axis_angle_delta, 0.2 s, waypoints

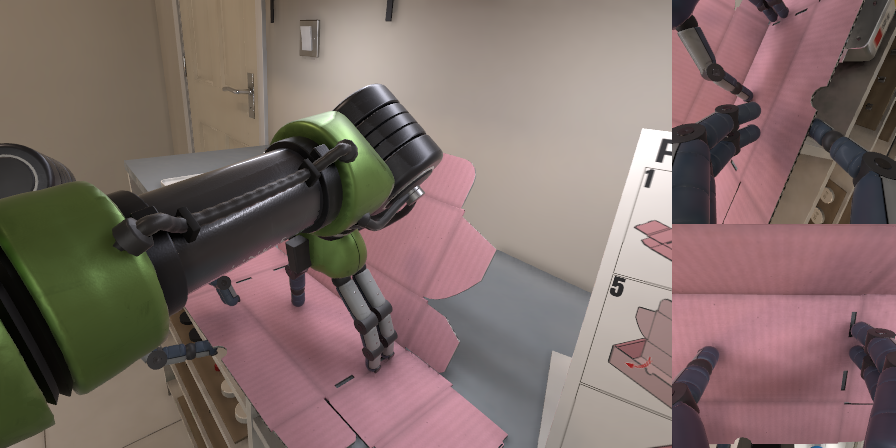R 506 -51 18, 16 0 -99, 13 -99 2, 119, tips 0 -69 145, 12 67 147, -12 67 146. L 392 31 15, 80 -39 -45, -58 -34 -74, 42, tips 0 30 145, 12 -29 147, -12 -29 147. Base. Camera 277 -332 313, 56 71 -42, 80 -60 5

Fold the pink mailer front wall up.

right position: -0.1 0.0 -0.8; rotation: -1.00 -0.02 -0.08 2.0; gripper: 11.8; thumb: 0.0 0.1 0.1; index: 0.0 0.0 0.0; middle: 0.0 0.0 0.0
left position: 0.3 0.0 0.0; rotation: 0.00 1.00 -0.04 0.1; gripper: 4.2; thumb: 0.0 0.0 0.0; index: 0.0 0.0 0.0; middle: 0.0 0.0 0.0
base: 0.0 0.0 0.0
